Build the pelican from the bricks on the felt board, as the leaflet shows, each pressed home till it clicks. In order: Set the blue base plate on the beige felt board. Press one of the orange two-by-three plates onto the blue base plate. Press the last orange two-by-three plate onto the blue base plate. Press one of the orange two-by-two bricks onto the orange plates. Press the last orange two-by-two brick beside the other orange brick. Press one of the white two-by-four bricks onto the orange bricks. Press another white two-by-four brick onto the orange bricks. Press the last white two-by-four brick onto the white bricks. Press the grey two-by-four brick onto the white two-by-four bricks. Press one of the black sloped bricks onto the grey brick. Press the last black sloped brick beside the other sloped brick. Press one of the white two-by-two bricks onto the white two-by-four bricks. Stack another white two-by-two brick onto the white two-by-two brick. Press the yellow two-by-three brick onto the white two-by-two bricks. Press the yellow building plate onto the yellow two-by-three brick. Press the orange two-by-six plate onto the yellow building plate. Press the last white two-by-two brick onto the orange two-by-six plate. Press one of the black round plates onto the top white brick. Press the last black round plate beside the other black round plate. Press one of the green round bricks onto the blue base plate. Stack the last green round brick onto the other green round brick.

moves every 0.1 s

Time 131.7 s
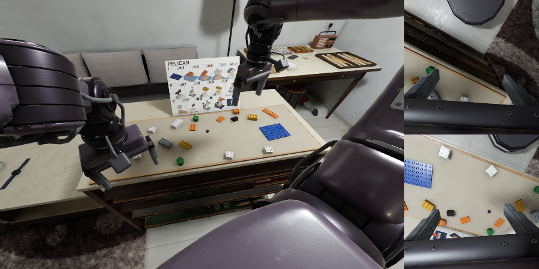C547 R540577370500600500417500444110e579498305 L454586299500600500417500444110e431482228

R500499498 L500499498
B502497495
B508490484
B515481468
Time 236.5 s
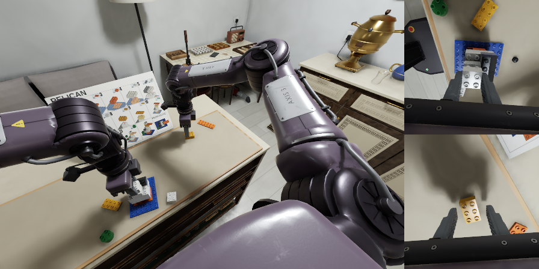C547 R480632381500600500496500600050e537534340 L445613301500600500468500595030e398519249

hold
hold
hold
R499498497 L499500497
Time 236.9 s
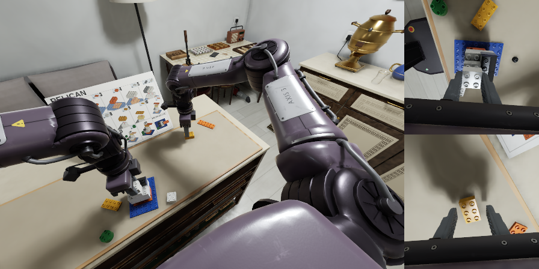C547 R480632381500600500496500600050e537534339 L445613301500600500468500595030e398519249

hold
L499499498
hold
hold
R501501498500494500500 L500502499500499500500
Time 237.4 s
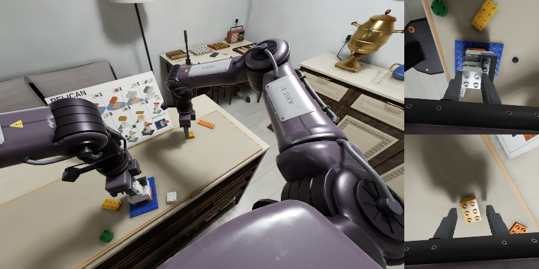C547 R480632380500600500496500600050e537534339 L445613301500600500468500595030e398519248

R502503497500489500500e499505501 L501504499
R502505496500487500500 L501505499500499500500
R502509496500488500500e498510502 L500504499
R501512498500493500500 L498502499
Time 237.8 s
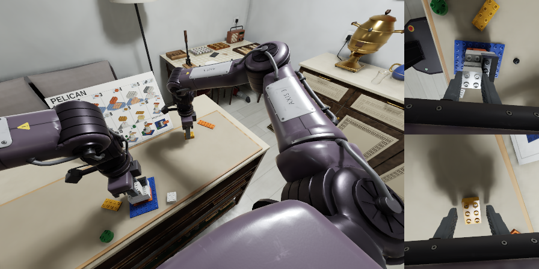C547 R481635380500600500478500598050e538536340 L445615301500600500467500594030e398520249

R501512499 L497501499
R500507499 L499501499
L502500499
R500499498 L501500498
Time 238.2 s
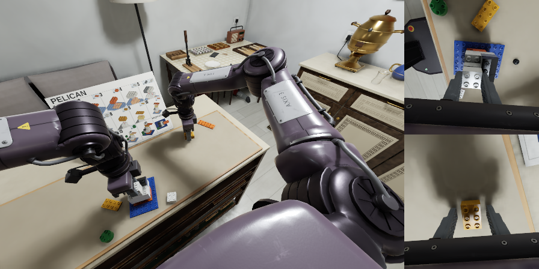C547 R481638380500600500477500597050e538539340 L445615301500600500466500594030e398520250

L499500496
L498500497
L499501500
L500505500
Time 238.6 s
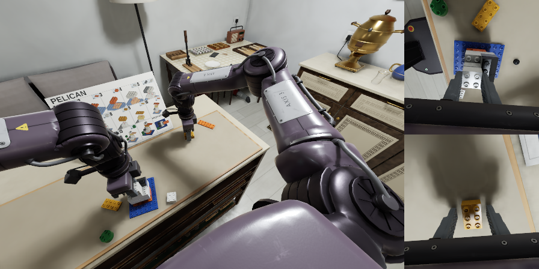C547 R481638380500600500477500597050e538539340 L444615301500600500467500594030e398520249

L500509499
L500509499
L500506499
L500503499
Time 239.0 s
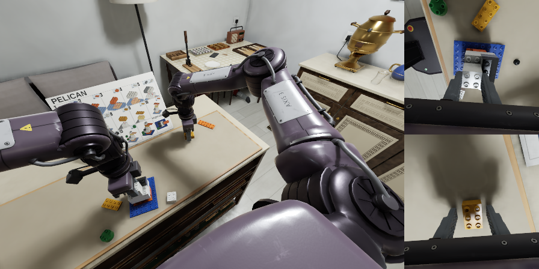C547 R481638380500600500477500597050e537539341 L444616302500600500466500594030e398521250

L500501499
L500500499
hold
hold
